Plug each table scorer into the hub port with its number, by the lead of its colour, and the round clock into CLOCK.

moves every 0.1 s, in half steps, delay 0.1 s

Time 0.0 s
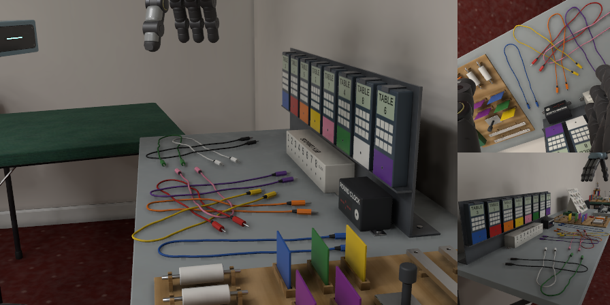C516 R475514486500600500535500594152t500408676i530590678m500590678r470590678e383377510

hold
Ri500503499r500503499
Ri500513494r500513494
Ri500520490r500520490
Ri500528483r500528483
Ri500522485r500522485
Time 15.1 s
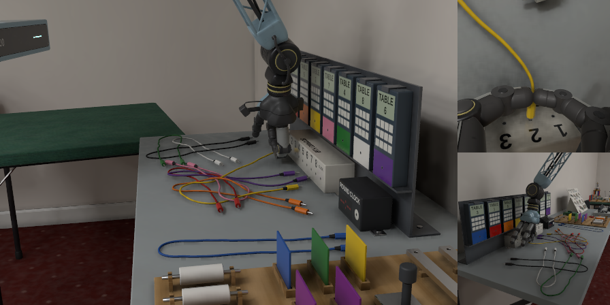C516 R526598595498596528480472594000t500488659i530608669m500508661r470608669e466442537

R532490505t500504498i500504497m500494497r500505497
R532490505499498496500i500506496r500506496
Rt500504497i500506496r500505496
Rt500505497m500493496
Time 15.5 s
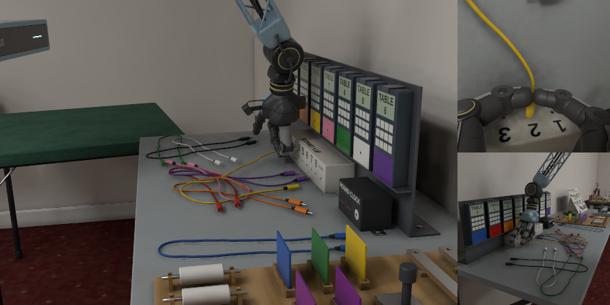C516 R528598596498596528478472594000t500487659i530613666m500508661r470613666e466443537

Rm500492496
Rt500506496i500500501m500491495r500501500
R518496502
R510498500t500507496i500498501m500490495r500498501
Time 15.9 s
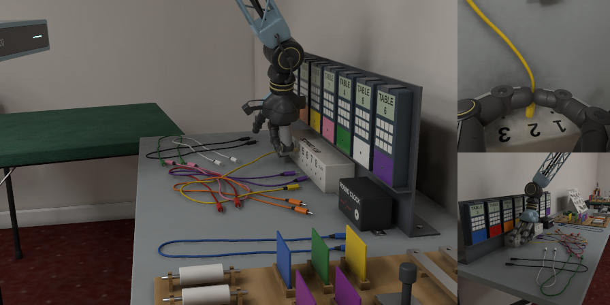C516 R528598596498596528478473594000t500487659i530616664m500508661r470616664e466443537

R502498500i500501499m500489494r500497502
R498498500t500508495i500501499
R498498500t500507496i500501499
Rt500502497i500503498m500496496r500504497
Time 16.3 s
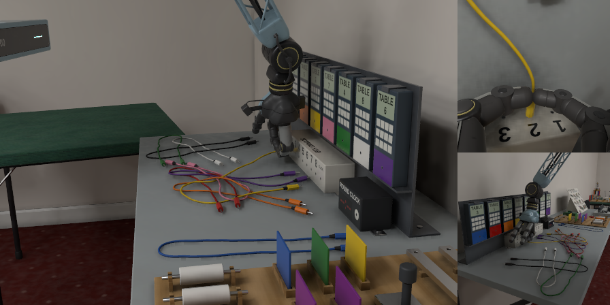C516 R528598595499596528478473594000t500487659i530616664m500508661r470614666e466442537

Rt500495499i500507494m500506499r500509493
Rt500492499i500508493m500510499r500511492
R498496500t500492500m500511501
R498494500t500495500m500507501
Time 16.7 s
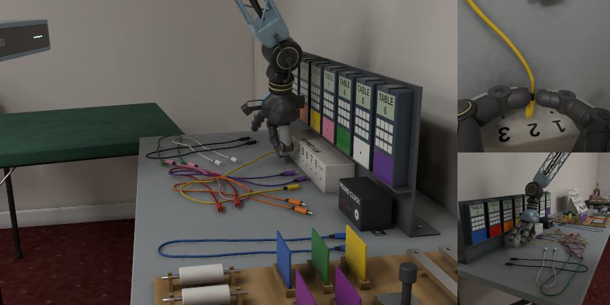C516 R528597595499596528477473593008t500483658i530622659m500514659r470623658e465442537

R496490499
R490484498
R486480497
R482482496
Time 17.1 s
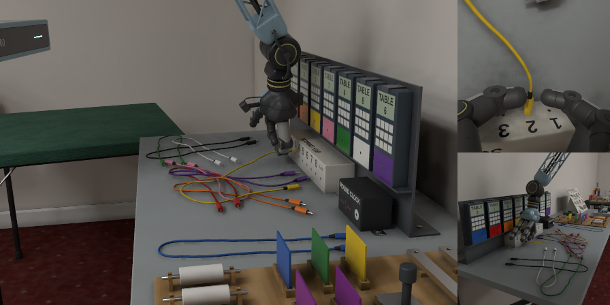C516 R526595595500596528477473593016t500479658i530624657m500519660r470624658e465439536

R484486497
hold
hold
hold
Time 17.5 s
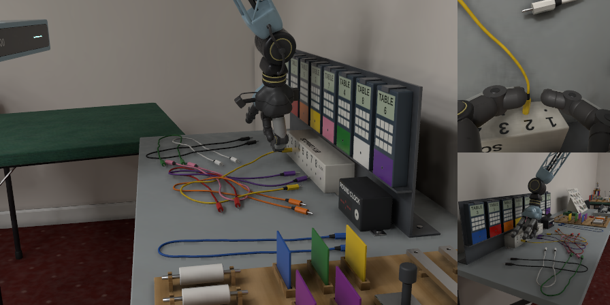C516 R524592595500596528477473593016t500479658i530624657m500519660r470624658e463436536

hold
R498484491498498502500
R497470475494494501500
R495470436490490500500e484464490
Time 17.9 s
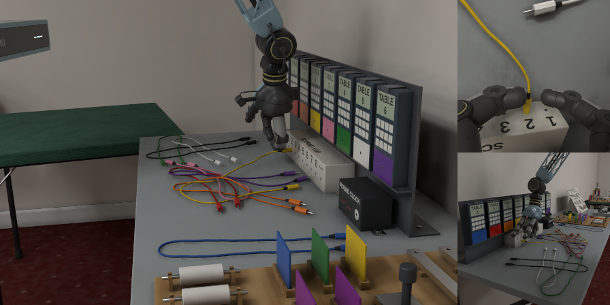C516 R524591594499596527476474594016t500479658i530624657m500519660r470624658e463435536

R493482400488488499500e483470474
R491494379488488499500e482476461
R491498371486488499500e482482457
R490498375486486499500e482484459
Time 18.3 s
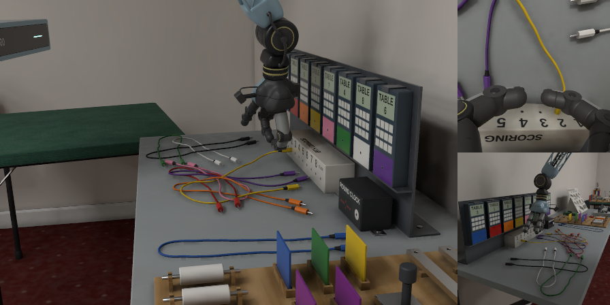C516 R522587573498598519468482593016t500479658i530624657m500519660r470624658e459429531

R490502375486486499500
R490512381486488499500
R491522396486490499500
R494534431490492500500
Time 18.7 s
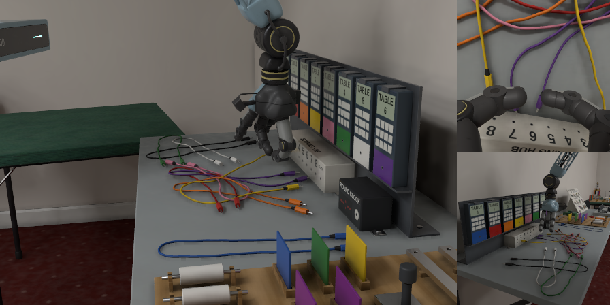C516 R520589547497600509460491591016t500479658i530624657m500519660r470624658e456426522

R498538469494496499500
R500528492
R500510500
hold
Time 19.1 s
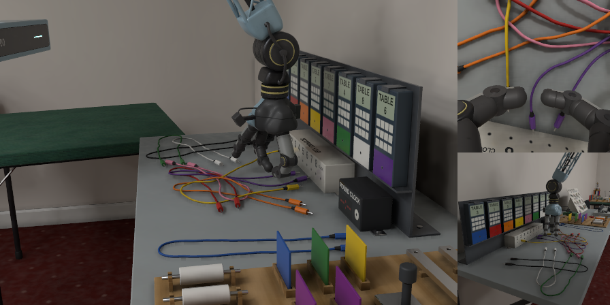C516 R519595540498600506457494590016t500479658i530624657m500519660r470624658e457430520

hold
R515504507
R533508517498502500500
R551514527498504500500
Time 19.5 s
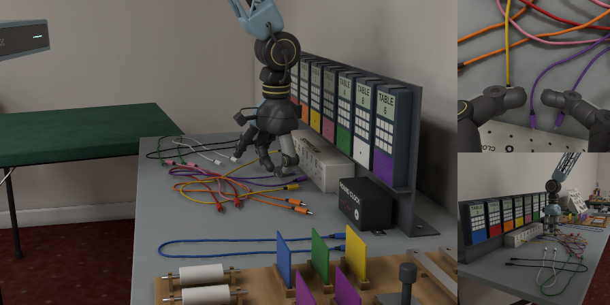C516 R521595541498600505457494590016t500479658i530624657m500519660r470624658e458431521

R561518531498506500500
R546524522
R524526511500502500500
R507526504
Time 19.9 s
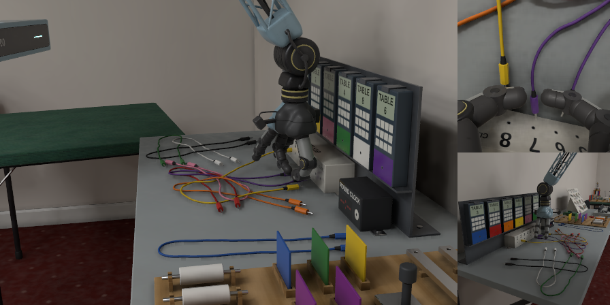C516 R532600546497600504460495591016t500479658i530624657m500519660r470624658e462439526

R502524500
R502516500
hold
hold
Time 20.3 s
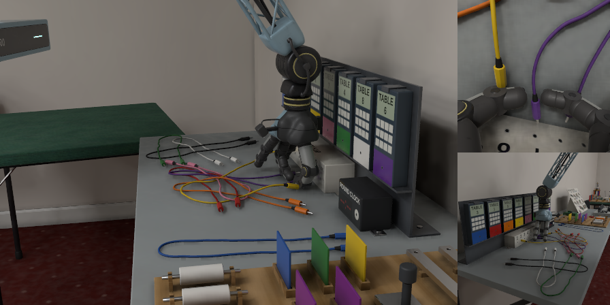C516 R532603547498600504460495592016t500480657i530624657m500519660r470624658e464443526

hold
R498502500t500504501m500496500
Rt500505501m500495500
Rm500495500
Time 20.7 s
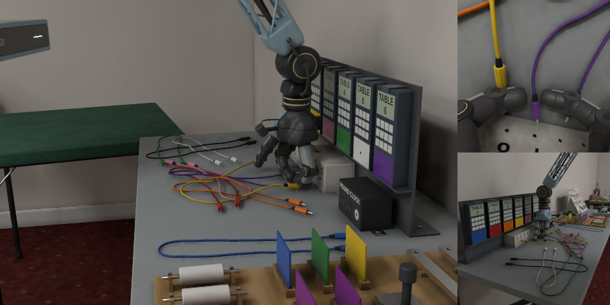C516 R532603547498600504460495592013t500481658i530624657m500517660r470624658e464443527

Rt500504500m500495499
Rt500503500m500495500
R498500500t500503500m500495500
Rt500503500m500495500
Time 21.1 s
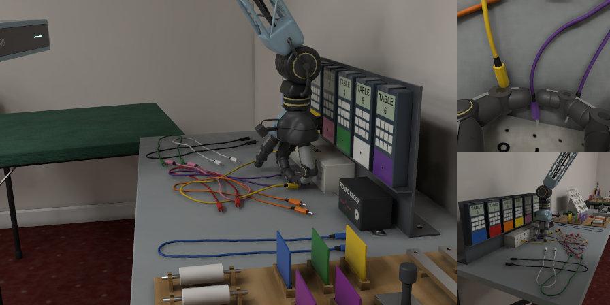C516 R532603547498600504460495592003t500485658i530624657m500512660r470624658e464443527

R498496500t500502499i500500501m500495497
R498490500502500500500t500503499i500497503m500494497r500499501
R500482500504500501500t500503498i500495504r500498501
R500472498505500503500i500494505m500495497r500498502
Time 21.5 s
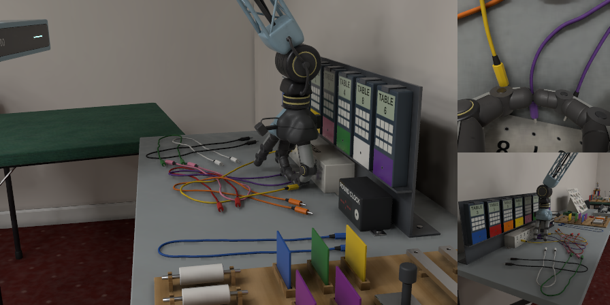C516 R532602547498600505460494591000t500487658i530623658m500509660r470623659e464442526

R498464498507500504500t500503498i500495504m500494497r500498502
R497464495509500504500t500504498i500496503m500493496r500495504
R497470497509500504500i500497503m500492496r500497502
R498484498t500505497i500497502m500492495
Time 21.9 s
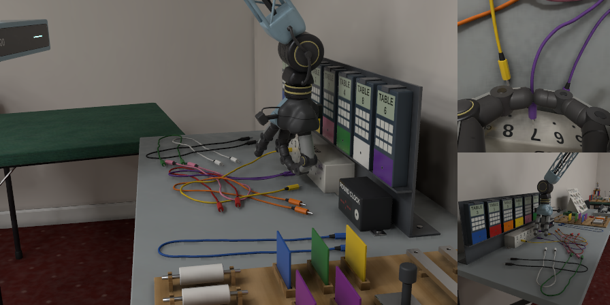C516 R532595546495599510460489591000t500487657i530617663m500508660r470619662e461439521

Ri500497502m500491495r500497502
Rt500506497i500499500r500495504
Ri500498501m500490494
R496498499502502500500
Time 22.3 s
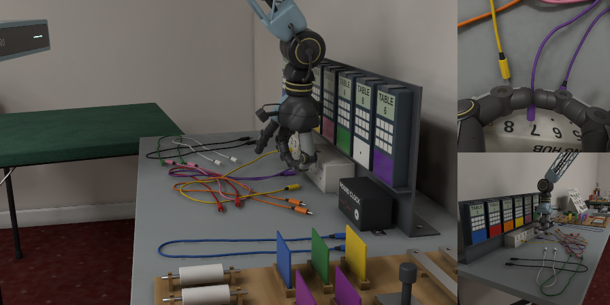C516 R531594546495599512460487591000t500487658i530614665m500508660r470615665e460439518

R480490496502506500500t500507496i500497502m500488493r500497502
R457478489500514500500
R425468470500526500500t500508495i500498502m500487492r500498501
R400468450500536500500t500509495i500498502m500486491r500498501
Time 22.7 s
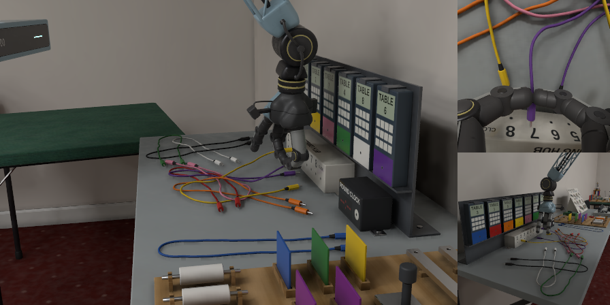C516 R526591545496599513467487593000t500487658i530612667m500508660r470612667e458435517

R391480428500544500500
R392492414500546502500t500510494i500497502m500485490r500498501
R394498410500548502500
R397500409500546502500m500483489r500498501
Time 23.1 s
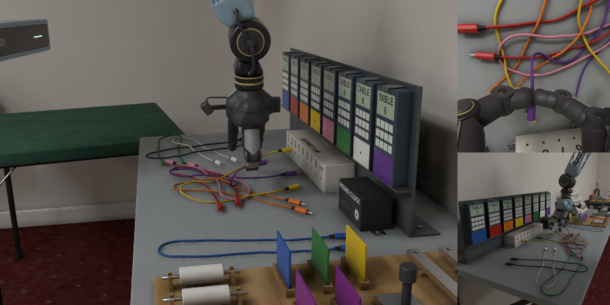C516 R504588529500599513498487599000t500487658i530610669m500508660r470609668e448420511

R395500408500546500500t500511494i500498501m500482489r500498501
R397500409500546502500
R397500407500546502500t500512493i500497501m500481488r500498502
R399502409500546502500t500513492i500498501m500480486r500498502
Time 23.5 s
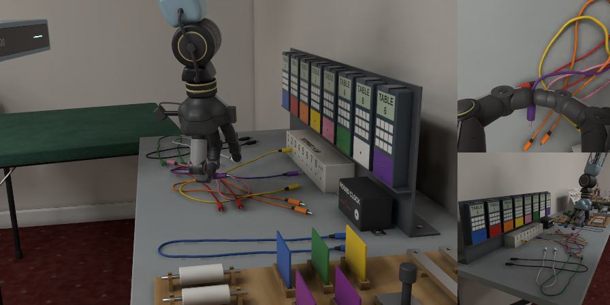C516 R482587510504599512531487594000t500488658i530607670m500508660r470607669e437412501

R402510412500546502500
R410518422500544502500t500514491i500498501m500478485r500497501
R441530451500532502500
R474538478500518500500i500497502m500477484r500498501
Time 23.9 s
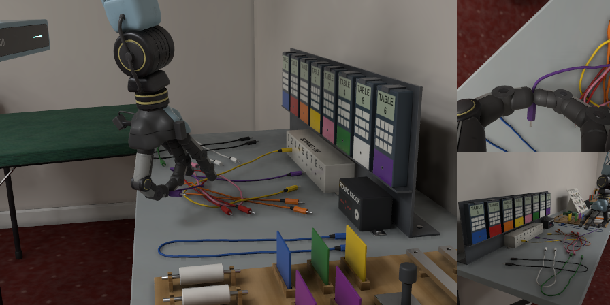C516 R463590493507599510560487579000t500488658i530605671m500508661r470604672e427409489

R493546494500510500500t500515490m500476483r500499501
R497546495498506502500
R497540495i500498501m500475482r500497501
R500532500500502498500r500498501
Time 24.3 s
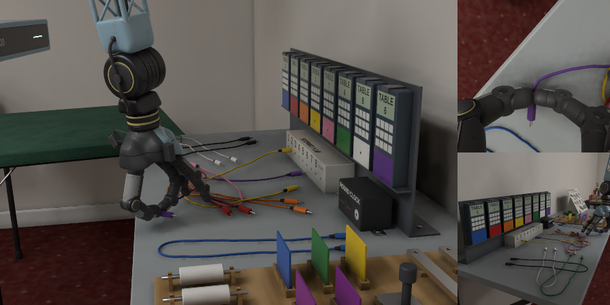C516 R461599491508599509565488575000t500488658i530603673m500508661r470603673e430416485

R500518500t500510493i500504497m500483488r500505497
R498506500500500500500t500498498i500515490m500499495r500515491
Rt500490501i500516489m500511499r500516489
Rt500488501i500514490m500513500r500516489
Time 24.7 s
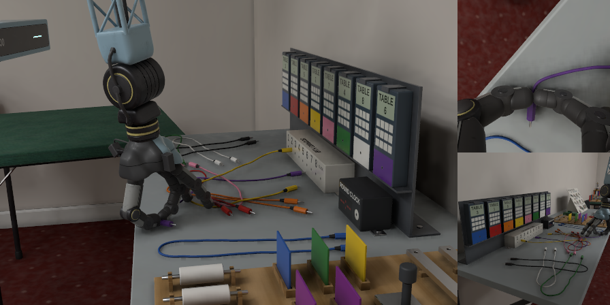C516 R461603491508599510566487574000t500487657i530610668m500509659r470610668e431420483

Rt500489501i500509493m500514502r500512491
Rt500495500i500506496m500506501
Rt500497500i500504497m500501500
Ri500503498
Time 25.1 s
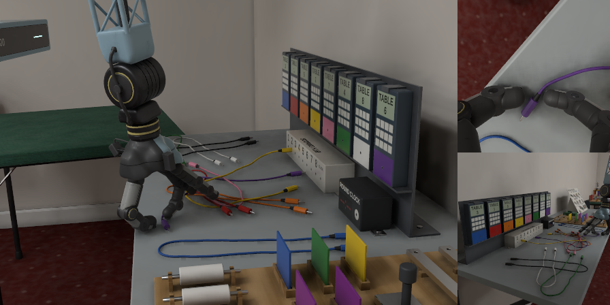C516 R461603491508599509566488574022t500477658i530623659m500522660r470624658e431420483

Rt500500501
Rt500501500m500499500
Rt500501500
hold
R500498500t500502500m500499500
R500482500t500501499m500498499
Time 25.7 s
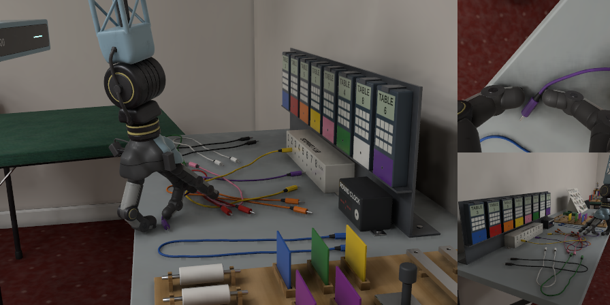C516 R461603491508599509566488574020t500477658i530625657m500521660r470625657e431420483

R500462500t500505498i500497502m500492497r500497502
R500444500t500508496i500493506m500487494r500493506
R502434498500498500500t500500501i500501499m500500501r500501499
R518440492500492500500t500498502
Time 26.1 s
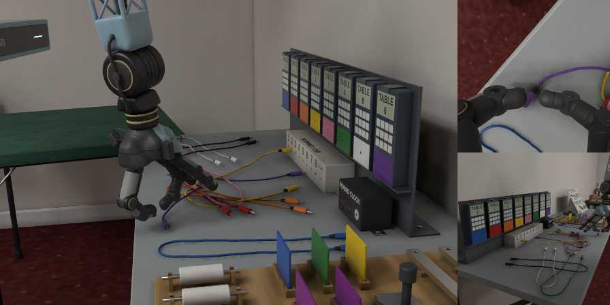C516 R461596491508599509566487574010t500481656i530621660m500514657r470622660e428414485

R537454479498482502500e490470518
R571476462497466503500e514502513
R601494448495454505500e528528502
R613504440493448505500e533548491
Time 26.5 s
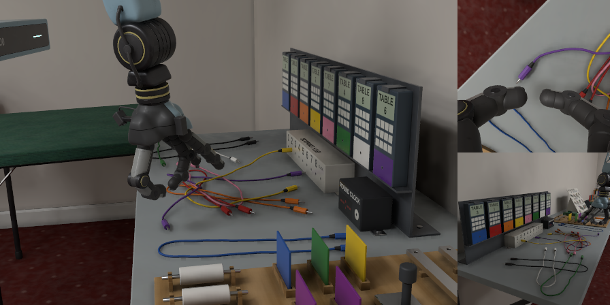C516 R468586487506599509555489583015t500479658i530624657m500518660r470624657e426408488

R613506438493446503500e534554487
R613504440492446500500
R612504442492448500500
R611510450492452498500
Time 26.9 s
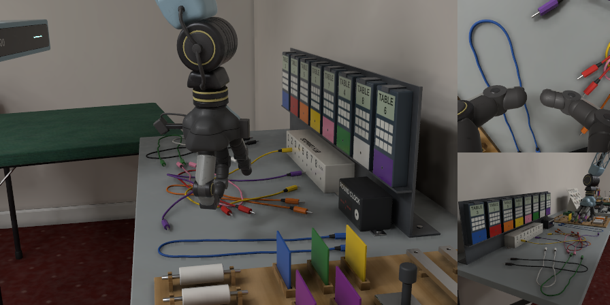C516 R492587474501600506520494598015t500479658i530624657m500518660r470624657e432419486

R606518461494460499500
R598528480495472497500
R587532496497482497500
R566530506497490497500
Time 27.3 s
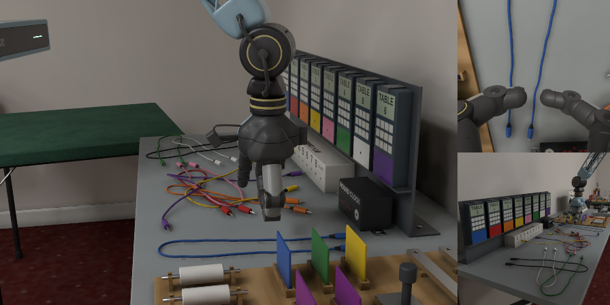C516 R514590466499600502490497600015t500479658i530624657m500518660r470624657e440434483

R548524506498494498500
R525514505
hold
hold
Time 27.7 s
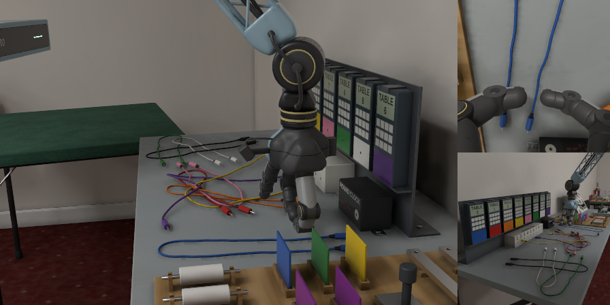C516 R525595467500600502485498599015t500479658i530624657m500518660r470624657e445444485

hold
R516504501
R536508506498502500500
R557514510
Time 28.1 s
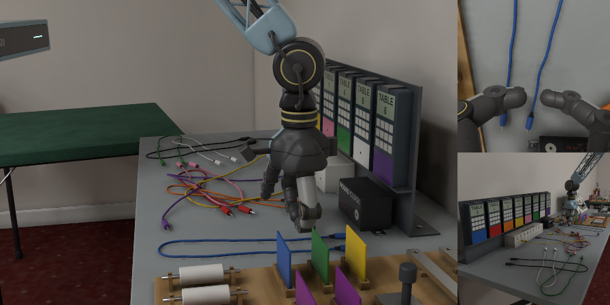C516 R526595467500600502485499599015t500479658i530624657m500518660r470624657e446444485

R565518512
R550524506
R528528504t500503500m500499500
R508528502t500506500m500495500
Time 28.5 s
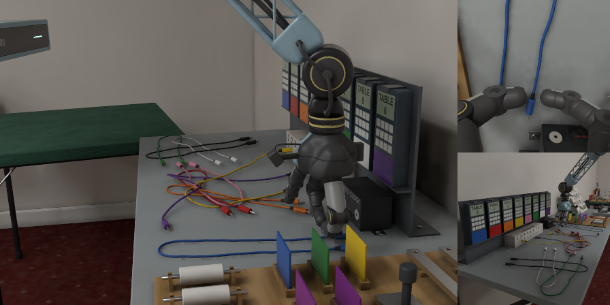C516 R537599469500600501486499599015t500479658i530624657m500518660r470624657e452454489

R502526502
R500514500t500505500m500495500
R500506500t500504500m500495500
Rm500495500
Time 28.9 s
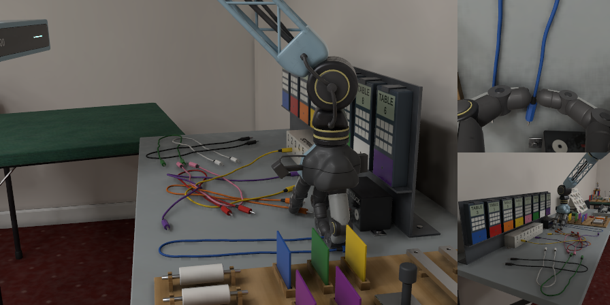C516 R538604469500600501486500599005t500485658i530624657m500513660r470624657e453459489

Rt500503500m500495500
R500502502t500502499i500499500m500495498r500499501
R498500500i500497503r500497503
R498494500502500500500t500503498i500496504m500495497r500495504
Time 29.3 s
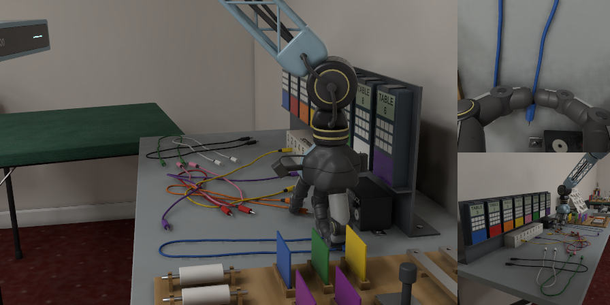C516 R539604469500600500486500599000t500487658i530624657m500510660r470624657e453459489

R498484500504500501500i500495504r500496503
R500470500506500501500i500498502
R498462498508500502500i500499501r500496503
R498464498510500502500i500497502
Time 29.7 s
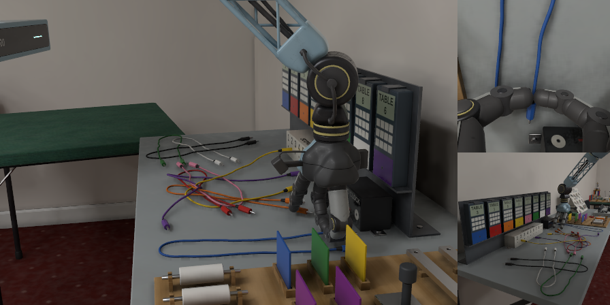C516 R538601469500600503486497599000t500487657i530619662m500510660r470620661e452457488

R497472497510500502500t500502499i500498501r500495504
R496484499
Ri500497502
hold
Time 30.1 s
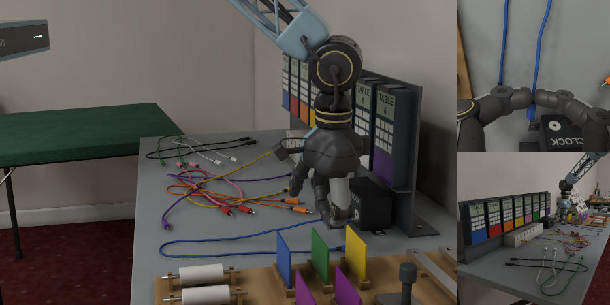C516 R538595469499600508486491599000t500487657i530618663m500510660r470615665e449455485

hold
hold
hold
R499480506502500498500
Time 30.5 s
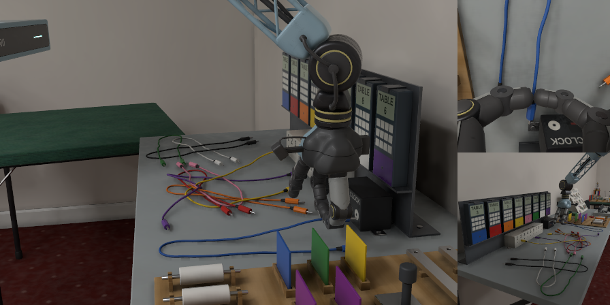C516 R538595469499600509486491599000t500487657i530614665m500510660r470614665e449455485

R496462520504500499500
R486458556506498499500
R475470599507498497500
R469484624507498497500
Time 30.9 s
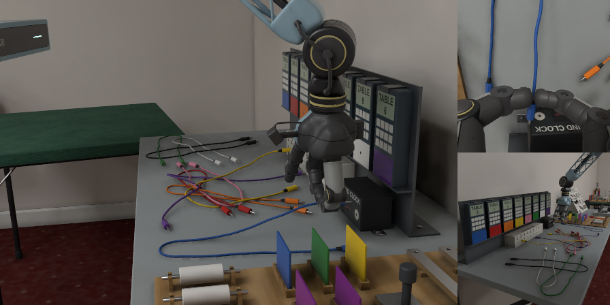C516 R536588476500599512485488598000t500487657i530614665m500510660r470614665e447449485

R467490628506498499500
R465498627506498499500
R464500629506498499500
R464498629506498499500i500501500r500501499
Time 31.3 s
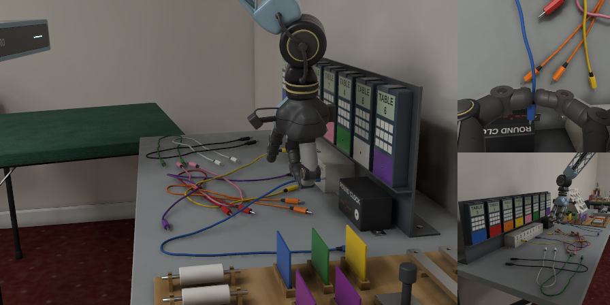C516 R529587503501599515484485597000t500487657i530614665m500510660r470614665e447436492

R466496630508498500500
R469498628508498500500
R469498628506498499500i500503498
R466498630506498499500r500499501
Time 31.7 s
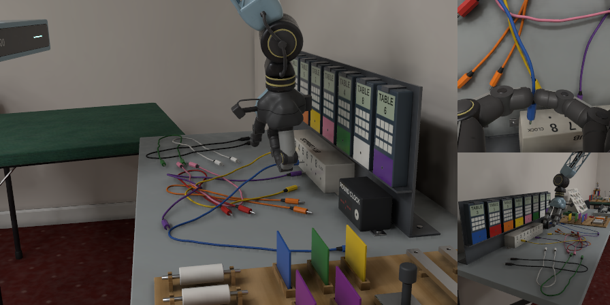C516 R522586530502598520482481597000t500487657i530616665m500510660r470615665e449429501

R464498629506498499500
R465498627507498497500
R467500628507498497500e515482563
R468502630508498500500
